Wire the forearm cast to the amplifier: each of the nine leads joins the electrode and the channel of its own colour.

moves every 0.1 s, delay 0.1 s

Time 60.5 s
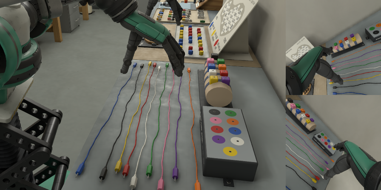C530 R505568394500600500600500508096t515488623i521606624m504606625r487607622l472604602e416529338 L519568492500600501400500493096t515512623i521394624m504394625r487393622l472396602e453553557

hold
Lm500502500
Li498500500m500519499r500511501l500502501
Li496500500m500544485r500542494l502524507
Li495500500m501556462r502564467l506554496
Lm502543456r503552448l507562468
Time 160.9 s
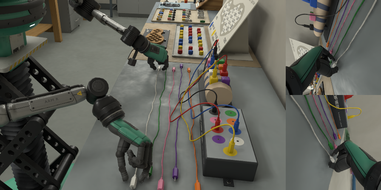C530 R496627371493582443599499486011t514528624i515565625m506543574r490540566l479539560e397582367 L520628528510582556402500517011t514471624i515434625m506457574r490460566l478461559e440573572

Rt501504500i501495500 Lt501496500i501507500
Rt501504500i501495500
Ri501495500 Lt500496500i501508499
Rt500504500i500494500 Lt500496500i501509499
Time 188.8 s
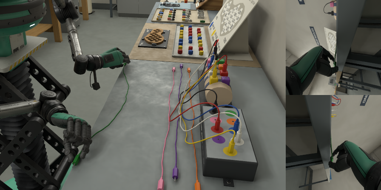C530 R459628389512547412586451486010t515529624i515565625m506544574r490541566l478539560e378587375 L482628542537548580413549511009t515470624i515436626m506457574r490460566l479461560e415578577

R502503502489507502500e497515527 L501502498512491499500e491522476
R501503501488507502500e496515529 L501503498512491499500e489522475
R502502501488507502500e499513528 L501502498512491499500e491519475
R501502502489507502500e500511526 L501502499511491500500e492517476
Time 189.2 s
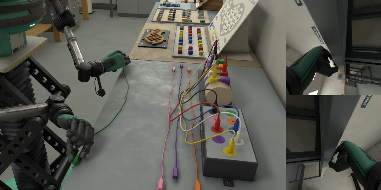C530 R459628390502533406586451485010t515529624i515565625m506544574r490541566l478539560e377592384 L482629541528534590413549509009t515470624i515436626m506457574r490460566l479461560e412586569

R501501501492505502500e500508521 L501501499509494500500
R500501501495503501500 L501502500506496500500e495508487
R500501500 L500501500
R500500500499501500500
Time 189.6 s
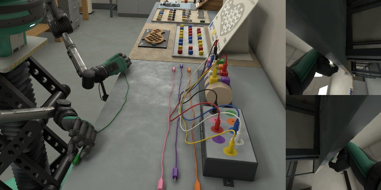C530 R459628390496524403586452484010t515529624i515565625m506544574r490541566l478539560e377596393 L482629541520523595412548507009t515470624i515436626m506457574r490460566l479461560e410591562

hold
R500500500500500500500t500502500i500498500 Lt500497500i501504500
Rt500504500i500496500 Lt500495500i501506500
Lt500495500i501507500
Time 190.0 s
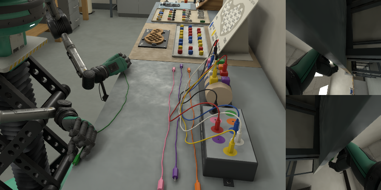C530 R459628390495523403586452484010t515529624i515565625m506544574r490541566l478539560e378596393 L482629541520523595413548507008t515470624i515436626m506457574r490460566l479461560e409591561

Rt500503500i500496500 Lt500495500i501507500
Rt500503500i500496500 Lt500495500i500502500
Rt500503500i500496500 Lt500494498i501508497l500500499
Rt500503500i500501500 Lt502482493i503519491m500500497r500500498l500500498
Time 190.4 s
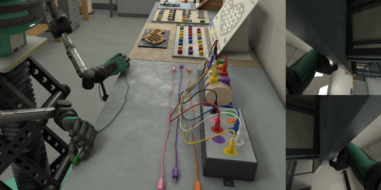C530 R459628390495523403586452484003t515534624i516560626m506544574r490541566l478539560e378596393 L482629541520523595413548507001t515465625i516441627m506457574r490460566l479461560e409591561

Rt500499500i500499500 Lt504473487i506530485r500500497l501500497
Rt501510497i502488496m500500499r500500499l501501499 Lt504470486i506530485m500500497
Rt502520492i504477491m500500497r500500497l501500497 Lm500500497r500500497l501499497
Rt503525489i505474488 Lm500500497r500500497
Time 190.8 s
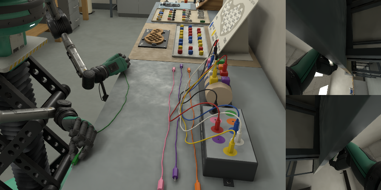C530 R459628390495523403586452484000t515535624i516558625m506544574r490541565l479539559e378596393 L482629541520523595413548507000t515464624i516443625m506457571r490460563l479461557e409591561

Rt503525489m500500497r500500497l501500497 Lm500500497l501500497
Ri505474488m500500497r500500497l501500497 Lm500500497r500500497l500500498
Rt504525489i505474487m500500497
Rt504526489i505473487m500500497r500500497l500500498 Lm500500497r499499497l500500498
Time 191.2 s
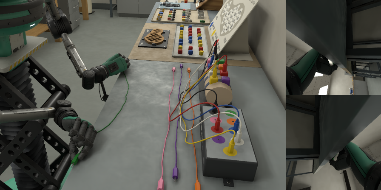C530 R459628390495523403586452484000t514537623i516557625m507544570r490541562l479539556e378596393 L482629541520523595413548507000t515464624i516443626m506456568r491460560l479461554e409591561

Rt504526488i505473486m500500497r500500497l500500498
R500495501504499500500t504527488i505472486m500500497l500500498 L500495499496501500500m500500497l500499498e493499502
R500486503512498499500m500500497r500501498l500501498 L499486497489502502500e482497506
R502477506518498498500 L499476494483503503500m500499498r500499499e474496507
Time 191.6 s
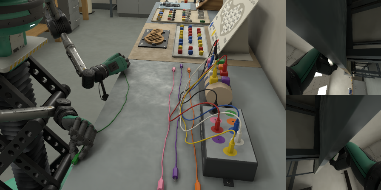C530 R459627390496526404586452483000t514537623i517557625m507544566r490540558l479539553e377596393 L482628541521526594412548506000t515464624i516443626m506456565r490459557l479460552e408591561

R506473508520498498500t505527487m500500497r499501499l500501499 L503468490480503503500e480495507
R512472510520497498500 L508464487480503503500r500499499l500499499
R517471512520497498500m500501498r499501499l500501499 L512461484480504503500
R519472514520497498500 L514461482480504504500
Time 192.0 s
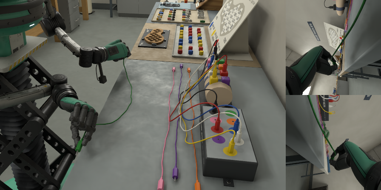C530 R463618394500552415586456474000t514537623i516557625m507544563r490541557l479540552e374594390 L484616536522552583410544497000t515464624i516443626m506455563r490458556l478459551e401589564

R519471514520497498500 L515460481480504503500
R521472514520497498500t505527488r500501499l500501499 L516461481480503503500
R523473513520497498500 L518463482480503503500
R526476514520497498500 L521467482480504504500
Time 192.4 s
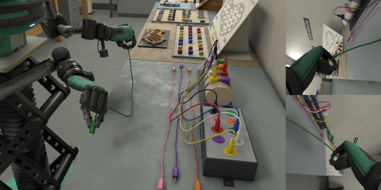C530 R471608400505574432586463465000t515537623i516557625m507545562r490542556l478542551e377596394 L490601528522574564408537489000t515464624i516443626m506455563r490458556l478459551e404591561

R529477515520497498500 L525470481480504503500e528510476
R534479517520498498500 L529473480480504503500
R538481519521498498500e544504514 L533476480480503503500
R543483520521497498500e551498503 L537480480480503504500
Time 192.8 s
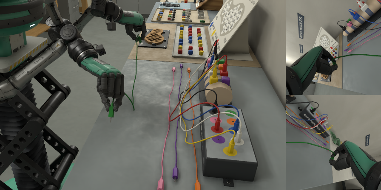C530 R483599408509589456587471459000t515537623i516557625m507545562r490543556l478542551e387600402 L500590520521589540405529485000t515464624i516443626m506455563r490458556l478459551e414595552

R547485520520497497500e554492493 L540483479480503503500
R549487521520497497500e553488490 L543485479480504503500
R550488521521497498500e551484487 L545487479480504503500e538491477
R550489521521497498500e547480486 L545489480479504503500e538486488
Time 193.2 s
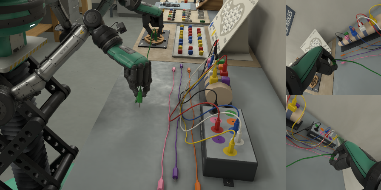C530 R500595416513597479587479456000t515537623i516557625m507545562r490543556l478542551e408597402 L514585511517597517404520482000t515464624i516443626m506455563r490458556l478459551e429596538

R549490520521498498500e541480491 L543490481479503503500e535483496
R546493518519498498500e534481494 L540493484481502503500e530484498
R542495515517498498500e527484498 L537495486484502502500e526484502
R537499512513498498500e522485496 L532499488487502502500e520487504
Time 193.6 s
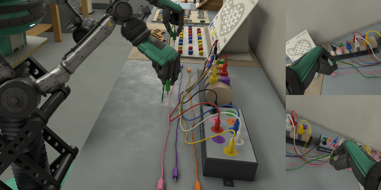C530 R521590426514598509589491455000t515537623i516557625m507545562r490543556l478542551e426589398 L533580502511598486402509483000t515464624i516443626m506455563r490458556l478459551e444590534

R530501509511499498500e516488497 L525501492490501501500e514490501
R520502505507500498500 L517502496493500501500
R509502501
Rt506527488 L501501500
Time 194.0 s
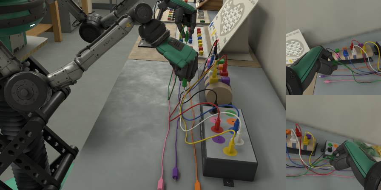C530 R532590430516596523590495456000t515537623i516557625m507545562r490543556l478542551e433584398 L543580498509596474401504484000t515464624i516443626m506455563r490458556l478459551e451585534

R499501499500500500500 L499500500500500499500
hold
hold
R500500500
hold
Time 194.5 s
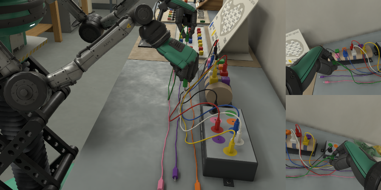C530 R532591430516596523590495456000t515537623i516557625m507545562r490543556l478542551e433584398 L543581498509596474401505484000t515464624i516443626m506455563r490458556l478459551e451585534

hold
R501499499 L501500500
R508497494 L508497498t505471487r500499500
R516494489 L517494494500500501500
R525491483e516485494 L527491491e523482493
R530490479e520479491 L533490489500500502500e527475498
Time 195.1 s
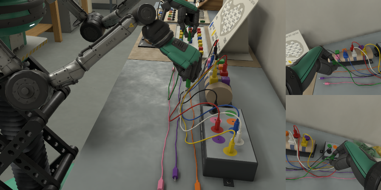C530 R535589428516596523590495456000t515537623i516557625m507545562r490543556l478542551e435583398 L546580497509596474401505484000t515464624i516443626m506455563r490457556l478459551e453584533

R534489477e522475490 L536489490e528471497
R536489480e523474496 L537489492499499501500
R536491487e523474501 L536492498e523472493
R535494494e523472503 L534494504499500500500e520471501
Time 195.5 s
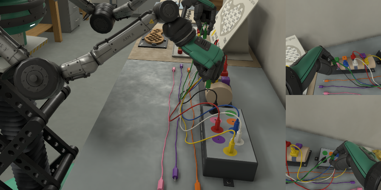C530 R548586420516596523590496456000t515537623i516557625m507545562r490543556l478542551e444574395 L560576493507596474401502483000t515464624i516443626m506455563r490457556l478459551e464573531

R533497501e522472508 L532497511e517473504
R531500505e520475513 L529500513
R523508506 L522508511
R514515504 L513515507
